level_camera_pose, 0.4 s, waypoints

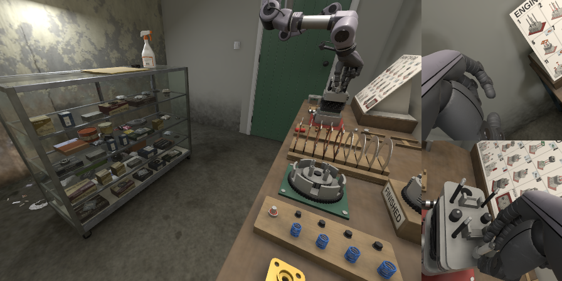R 585 132 823, -1 100 -2, 91 1 41, 18, tips 15 29 124, 22 64 125, 5 61 124, -11 40 66, -27 38 59. L 925 -54 1408, 0 100 0, -86 0 51, 10, tips 16 -29 108, 22 -64 110, 5 -44 74, -11 -40 66, -27 -38 59. Base. Camera 1143, 0 46 89, 100 -1 0
R646533456499600498591501541018t500500500i500500500m500500500r500500500l500500500 L731486602500600500414500551010t500500500i500500500m500500500r500500500l500500500 B500500500

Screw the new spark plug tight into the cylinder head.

R646533456500600499522500598019m500503501 Lt500501500i500501499r500500499
